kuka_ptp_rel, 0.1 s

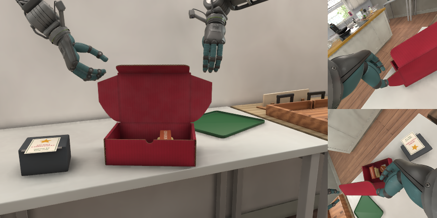R joints 10 79 -88 127 73 -19 56, 53 -161 1078, -64 69 -34, 59 15 -79, 30, tips 15 24 124, 21 69 126, 4 69 125, -13 70 122. L joints -42 44 -87 117 -74 -89 125, -104 123 1068, -1 -11 -99, -95 -31 5, 30, tips 15 -24 124, 21 -69 126, 4 -69 125, -12 -70 122. Torso joints 691. Base. Camera 806 370 1145, -89 -39 -22, -40 92 -1

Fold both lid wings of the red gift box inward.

R: PTP_REL {A1 -2.91, A2 0.63, A3 1.78, A4 0.85, A5 -10.58, A6 0.96, A7 6.12}
R: GRIP(29.9)
L: PTP_REL {A1 0.06, A2 -0.02, A3 0.05, A4 0.02, A5 0.06, A6 0.06, A7 -0.05}
L: GRIP(29.5)
